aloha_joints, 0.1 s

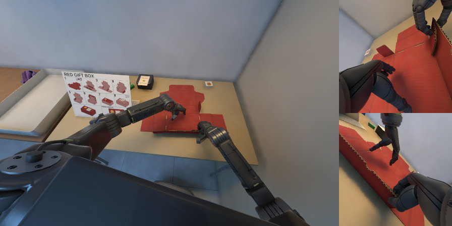R joints 14 24 -42 103 10 -56 24, 483 -65 841, 10 4 -99, 91 41 11, 2, tips 16 30 103, 18 47 103, 5 44 105, -10 42 102, -24 44 92. L joints 41 26 -60 77 48 -51 -1, 556 85 831, -6 5 -100, -75 66 7, 81, tips 13 11 103, 18 -89 104, 3 -90 105, -11 -90 102, -24 -88 86. Torso joints 813. Base. Head 16 54. Camera 124 21 1473, 56 16 -81, 28 -96 0
[0.719, 0.457, -1.043, 1.342, 0.841, -0.887, -0.009, 1.00, 0.013, 0.011, 0.103, 0.018, -0.089, 0.104, 0.003, -0.090, 0.105, -0.011, -0.090, 0.102, -0.024, -0.088, 0.086, 0.239, 0.412, -0.730, 1.800, 0.182, -0.985, 0.411, 0.03, 0.016, 0.030, 0.103, 0.018, 0.047, 0.103, 0.005, 0.044, 0.105, -0.010, 0.042, 0.102, -0.024, 0.044, 0.092, 0.813, 0.000, 0.000, 0.000, 0.283, 0.946]

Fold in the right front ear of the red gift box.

[0.719, 0.456, -1.043, 1.339, 0.841, -0.885, -0.011, 1.00, 0.013, 0.010, 0.103, 0.018, -0.089, 0.105, 0.004, -0.089, 0.106, -0.011, -0.090, 0.102, -0.024, -0.088, 0.086, 0.222, 0.431, -0.725, 1.820, 0.188, -0.986, 0.413, 0.00, 0.014, 0.054, 0.092, 0.017, 0.038, 0.100, 0.004, 0.029, 0.096, -0.010, 0.042, 0.102, -0.023, 0.045, 0.092, 0.812, 0.000, 0.000, 0.000, 0.282, 0.946]
